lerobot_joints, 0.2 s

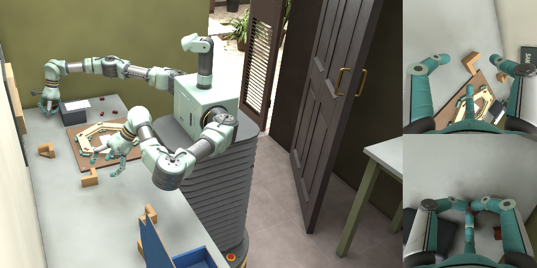R joints 94 53 -100 39 -95 88 -121, 613 -553 12, 27 16 -95, -18 -96 -21, 10, tips 0 -14 131, 10 5 132, -13 7 132. L joints 95 36 -80 132 -150 110 59, 487 95 119, 57 -15 -81, 82 5 57, 83, tips 0 49 146, 43 -25 146, -43 -25 147. Torso joints 265. Base. Camera 703 1248 1013, -40 -74 -55, -89 45 5
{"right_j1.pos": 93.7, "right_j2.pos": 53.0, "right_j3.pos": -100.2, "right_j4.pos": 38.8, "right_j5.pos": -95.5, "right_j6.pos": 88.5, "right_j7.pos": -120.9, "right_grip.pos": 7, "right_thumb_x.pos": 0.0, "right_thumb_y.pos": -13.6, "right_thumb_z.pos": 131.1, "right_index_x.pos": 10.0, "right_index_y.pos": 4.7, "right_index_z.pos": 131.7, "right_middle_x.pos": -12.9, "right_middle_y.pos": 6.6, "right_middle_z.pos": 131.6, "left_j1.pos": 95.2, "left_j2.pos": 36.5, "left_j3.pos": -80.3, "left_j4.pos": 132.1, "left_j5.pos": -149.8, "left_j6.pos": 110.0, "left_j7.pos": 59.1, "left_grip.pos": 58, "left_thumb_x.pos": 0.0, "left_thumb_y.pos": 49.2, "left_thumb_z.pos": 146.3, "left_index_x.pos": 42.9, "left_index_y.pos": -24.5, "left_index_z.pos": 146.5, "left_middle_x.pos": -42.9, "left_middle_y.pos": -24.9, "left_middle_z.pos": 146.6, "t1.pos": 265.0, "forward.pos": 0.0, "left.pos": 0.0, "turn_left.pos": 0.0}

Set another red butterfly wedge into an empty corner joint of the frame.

{"right_j1.pos": 95.7, "right_j2.pos": 53.0, "right_j3.pos": -100.9, "right_j4.pos": 38.7, "right_j5.pos": -96.3, "right_j6.pos": 90.4, "right_j7.pos": -121.4, "right_grip.pos": 0, "right_thumb_x.pos": 0.0, "right_thumb_y.pos": -12.2, "right_thumb_z.pos": 130.1, "right_index_x.pos": 5.4, "right_index_y.pos": 2.9, "right_index_z.pos": 129.2, "right_middle_x.pos": -8.3, "right_middle_y.pos": 4.5, "right_middle_z.pos": 128.9, "left_j1.pos": 95.3, "left_j2.pos": 36.5, "left_j3.pos": -80.2, "left_j4.pos": 132.2, "left_j5.pos": -149.8, "left_j6.pos": 110.0, "left_j7.pos": 59.1, "left_grip.pos": 58, "left_thumb_x.pos": 0.0, "left_thumb_y.pos": 49.6, "left_thumb_z.pos": 146.0, "left_index_x.pos": 43.0, "left_index_y.pos": -24.6, "left_index_z.pos": 146.5, "left_middle_x.pos": -42.7, "left_middle_y.pos": -24.7, "left_middle_z.pos": 146.6, "t1.pos": 265.0, "forward.pos": 0.1, "left.pos": 0.0, "turn_left.pos": 0.0}
